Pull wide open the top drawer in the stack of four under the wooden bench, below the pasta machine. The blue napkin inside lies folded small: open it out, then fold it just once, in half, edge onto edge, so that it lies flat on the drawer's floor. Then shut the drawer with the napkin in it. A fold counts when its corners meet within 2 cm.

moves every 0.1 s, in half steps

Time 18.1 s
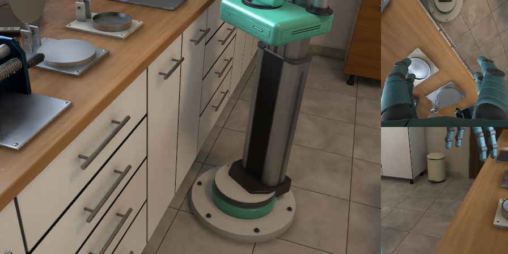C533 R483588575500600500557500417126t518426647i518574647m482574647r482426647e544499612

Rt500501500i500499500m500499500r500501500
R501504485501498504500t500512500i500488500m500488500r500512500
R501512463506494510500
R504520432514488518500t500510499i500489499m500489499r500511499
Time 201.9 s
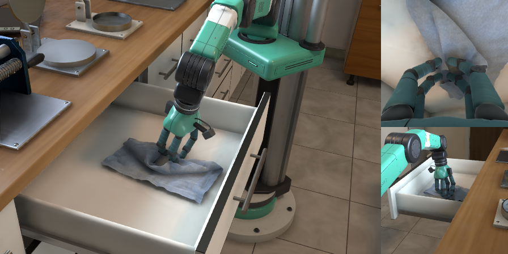C533 R499671477485598511438500421008t518489647i518512646m482511647r482489647e534595539

Rt500505500i500495500m500494500r500505500
Rt500505500i500495500m500494500r500505500
Rt500505500i500495500m500494500r500506500
Rt500505500i500494500m500494499r500506499
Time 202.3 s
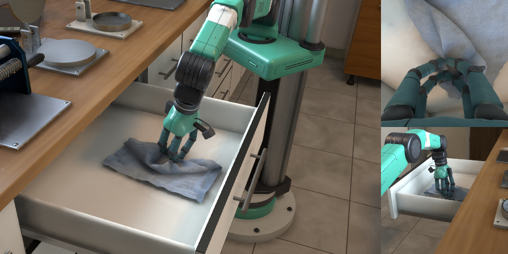C533 R499671477485598511438500421000t518494647i518509647m482506648r482493648e534595539

Rt500506500i500499500r500507499
Rt501504498i500494498m500492497r500507497
Rt501508496i500488495m500486494r500513494
Rt500509495i500484494m500484493r500515493
Ri500485494
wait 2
R501490497
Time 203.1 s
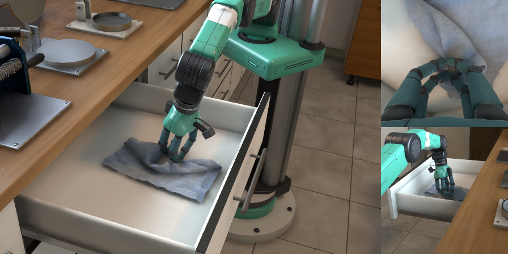C533 R499671477485598511438499421000t518495647i518510648m482505648r482494648e534595539

R502474495
R502464493
R502464495
R500478496
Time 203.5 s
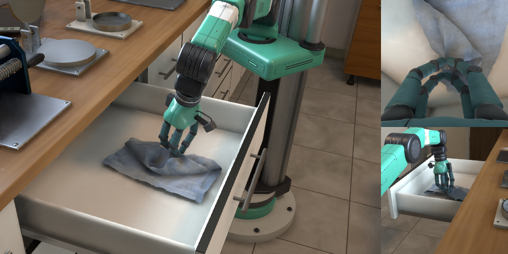C533 R499665476485598512438500421000t518495647i518510648m482505648r482494648e535596539

R501490497
hold
hold
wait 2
R502494493496488501500
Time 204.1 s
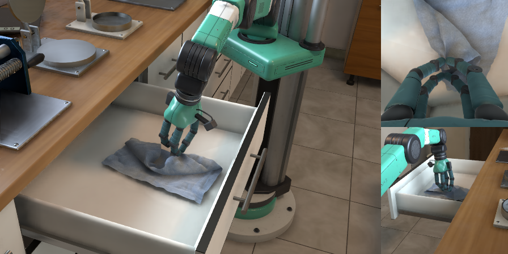C533 R499664476485598512438500421000t518495647i518510648m482505648r482494648e535596539

R502486484494474500500
R503478475490458502500
R504476466486448503500
R506474459484442504500
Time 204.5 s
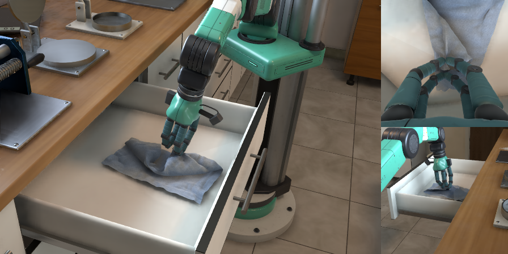C533 R499661471482598502459494409000t518495647i518510648m482505648r482494648e536590540

R509476456487438505500
R508484454488438507500
R510488453488438509500
R512492453489438511500
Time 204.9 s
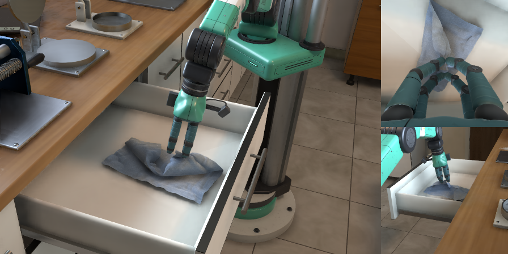C533 R501657462481597486499485401000t518495647i518510648m482505648r482494648e538585542

R511498451491438514500
R513504450493438516500
R512510453494440517500
R514516454494442517500
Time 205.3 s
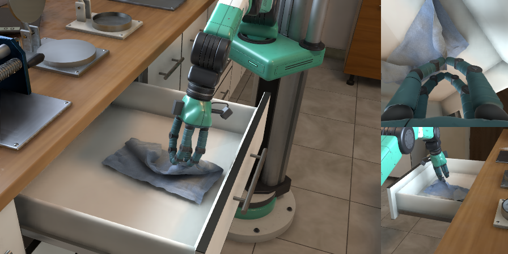C533 R503657452480594473541483410000t518495647i518510648m482505648r482494648e539587540

R514518458496446517500
R513516467497456514500
R508514476498470511500
R504506488498484507500
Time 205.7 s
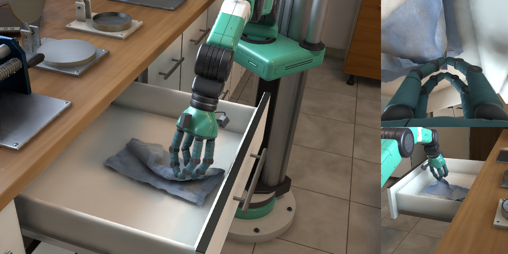C533 R506660445481592465566486426000t518495647i518510648m482505648r482494648e540591539

R500502496
hold
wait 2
Rt500508496i500487494m500487493r500513494
Rt500500498i500495497m500497497r500504497
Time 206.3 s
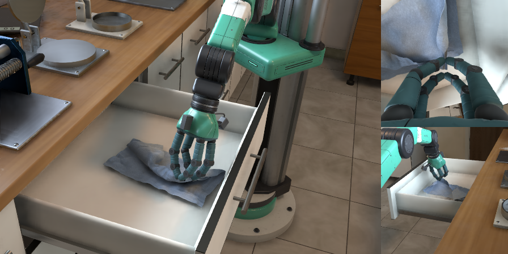C533 R506661444480591464569487429000t518495647i518510648m482505648r482494648e540591538

Rt500492499i500504498m500508498r500493498
Rt500489499i500507499m500511498r500490498
Rt500490500i500509500m500510499
Rt500495500i500505500
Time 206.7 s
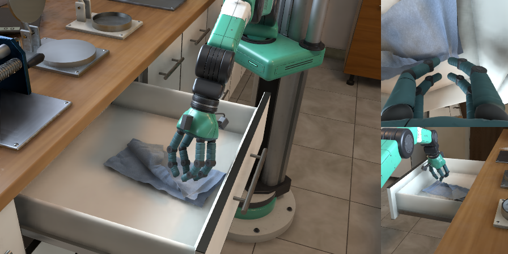C533 R506661444480591464569487429016t518484646i518516646m482515646r482485646e540591538

Ri500502501r500497501
hold
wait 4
R499490503
R496470506497502499500
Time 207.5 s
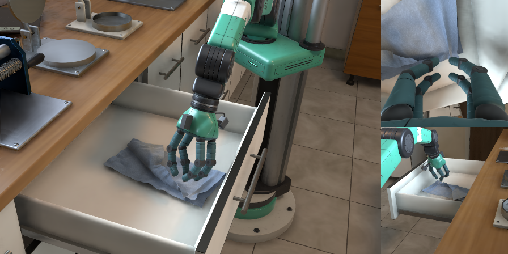C533 R506660445480591464569487429017t518483646i518517647m482516646r482483647e540591539

R493452509497504497500
R493448509496504495500
R496464506
R497480503497502499500
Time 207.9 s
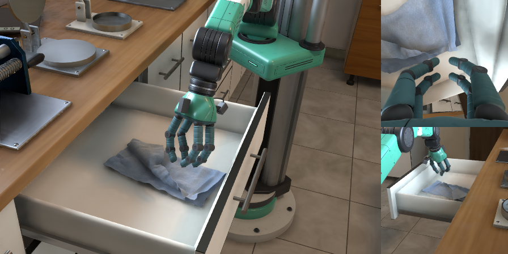C533 R505651446481591462567483428017t518483646i518517647m482516646r482483647e540585541

hold
R500500500
hold
hold
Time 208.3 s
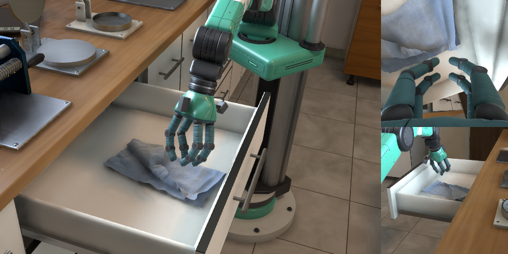C533 R504651446481590462567483427017t518483646i518517647m482516646r482483647e540584541

hold
R486500520506498500500
R474500544510496498500
R457500572516494498500
R450502588520494496500
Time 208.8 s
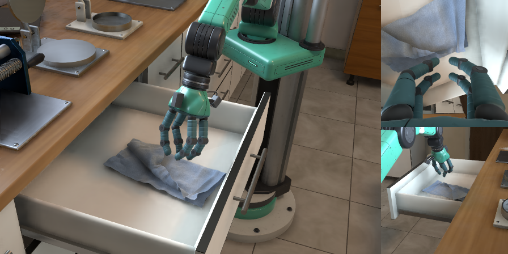C533 R501651451482592465568486428017t518483646i518517647m482516646r482483647e537580544

R444506595523494498500
R444512593521494498500
R446520587519494499500
R450528582516494498500
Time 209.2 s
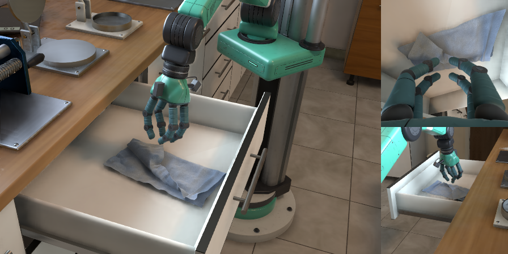C533 R490653472485596479571496430017t518483646i518517647m482516646r482483647e531574551

R459528565513496499500
R469522548509498501500
R484512525
hold
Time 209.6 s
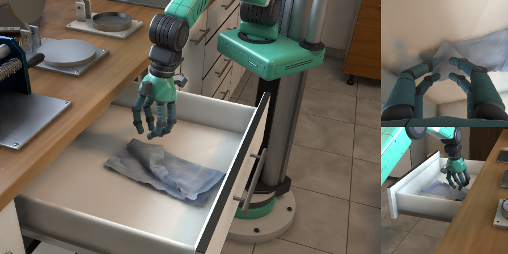C533 R483658482485598484572500431017t518483646i518517647m482516646r482483647e527572554

hold
hold
R499516496500496500500t500502499i500495498m500497499r500504498
R500530494500494500500t500506498i500489496m500492497r500510496
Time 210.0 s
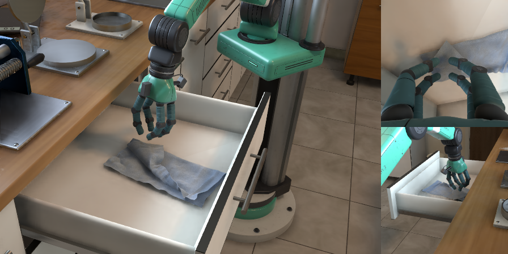C533 R483659482485598484574500432014t518484646i518514646m482515646r482485646e527572554

R500540494498492501500t500502500i500496499m500497500r500504499
R500534494498492501500t500505499i500492498m500493498r500507498
R501522497t500498501i500506502m500504502r500495502
Rt500498501
